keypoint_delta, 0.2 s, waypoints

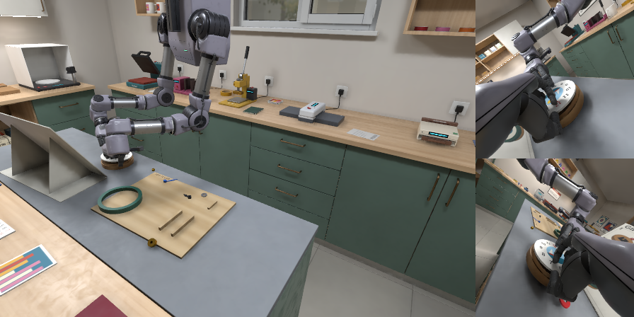R -556 538 1092, 21 93 -31, 51 -37 -77, 5, tips 16 34 107, 22 64 109, 5 44 74, -11 40 66, -27 38 59. L -497 539 1001, -20 93 31, 51 37 -78, 4, tips 16 -35 107, 22 -64 109, 5 -44 74, -11 -40 66, -27 -38 59. Base. Camera 1453, 1 46 89, 100 -2 0

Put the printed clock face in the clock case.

R496494507503498496498501502t500499501i500499500m500500501r500500500l500500501 L504494494503503495498500502t501502500i500502499m500500500r500501500l500500500 B500500500
